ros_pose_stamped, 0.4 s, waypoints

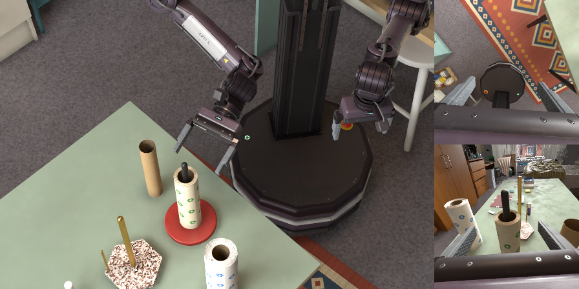R 443 -402 995, 74 -62 -26, -64 -77 0, 110. L 441 -4 1019, 0 0 -100, 0 -100 0, 110. Camera 1376 -456 2479, -54 6 -84, 14 99 -2
right_pose: {position: {x: 0.4435, y: -0.4016, z: 0.9951}, orientation: {x: 0.748, y: -0.269, z: 0.571, w: 0.207}}
right_gripper: {position: 0.1100}
left_pose: {position: {x: 0.4415, y: -0.0041, z: 1.0191}, orientation: {x: 1.000, y: 0.000, z: 0.001, w: 0.001}}
left_gripper: {position: 0.1100}

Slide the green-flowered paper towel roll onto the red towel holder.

right_pose: {position: {x: 0.4045, y: -0.3710, z: 1.0179}, orientation: {x: 0.745, y: -0.270, z: 0.572, w: 0.210}}
left_pose: {position: {x: 0.4410, y: -0.0038, z: 1.0196}, orientation: {x: 1.000, y: 0.000, z: 0.001, w: 0.000}}
